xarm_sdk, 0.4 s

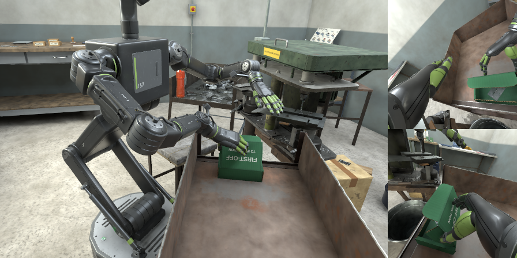R 408 149 743, -3 49 -87, 94 32 15, 88, tips 15 -5 125, 21 98 125, 4 98 125, -13 99 122, -28 99 105. L 469 289 866, 13 -11 -99, -77 62 -17, 30, tips 55 -104 75, 26 -144 97, 4 -153 102, -17 -145 97, -40 -123 85. Base. Camera 740 -744 1253, -46 79 -41, 86 51 2
right.set_servo_cartesian([407.9, 148.6, 743.3, 170.4, -27.8, 113.5])
right.set_gripper_position(781)
right.move_thumb(15.1, -4.8, 124.6)
right.move_index(20.5, 98.3, 125.2)
right.move_middle(3.9, 98.4, 125.2)
right.move_ring(-12.5, 99.0, 121.9)
right.move_little(-28.0, 99.1, 105.2)
left.set_servo_cartesian([468.7, 289.5, 866.2, -170.1, 0.0, -128.9])
left.set_gripper_position(263)
left.move_thumb(55.2, -103.6, 74.6)
left.move_index(26.4, -143.6, 97.3)
left.move_middle(4.1, -153.0, 101.7)
left.move_ring(-17.2, -145.1, 97.2)
left.move_little(-39.8, -123.0, 85.0)
base.move(0.0, 0.0, 0.0)

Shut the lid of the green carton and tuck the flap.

right.set_servo_cartesian([407.9, 148.7, 743.2, 170.4, -27.8, 113.5])
right.set_gripper_position(779)
right.move_thumb(15.2, -4.8, 124.7)
right.move_index(20.6, 98.2, 125.2)
right.move_middle(4.0, 97.9, 125.2)
right.move_ring(-12.5, 99.2, 121.8)
right.move_little(-27.8, 98.8, 105.7)
left.set_servo_cartesian([468.8, 289.6, 866.1, -170.2, 0.0, -128.9])
left.set_gripper_position(437)
left.move_thumb(77.7, -56.3, 104.8)
left.move_index(23.4, -123.0, 115.9)
left.move_middle(4.1, -135.2, 116.7)
left.move_ring(-16.2, -134.1, 108.2)
left.move_little(-37.8, -120.0, 89.0)
